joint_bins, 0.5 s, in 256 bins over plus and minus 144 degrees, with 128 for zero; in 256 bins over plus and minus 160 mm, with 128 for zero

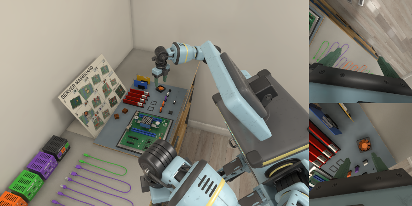R joints 119 101 -83 104 -88 96 60, 342 -595 93, 0 0 -100, -83 -56 0, 64. L joints 155 33 -102 83 119 -101 50, 525 199 300, 0 0 -100, 0 100 0, 110. Torso joints 374. Base. Camera 585 462 947, -14 -71 -69, -98 18 0

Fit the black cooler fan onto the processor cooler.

126 129 123 125 127 121 121 148 128 128 128 128 128 128 128 255 128 128 128 128
